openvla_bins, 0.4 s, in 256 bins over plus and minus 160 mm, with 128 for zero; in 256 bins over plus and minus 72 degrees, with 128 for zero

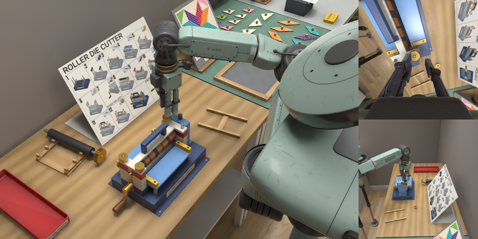R -37 -42 1241, -1 72 69, -58 -57 59, 33. Base. Camera 1022, 1 -73 -68

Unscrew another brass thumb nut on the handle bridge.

127 148 133 128 140 139 70 128 128 128
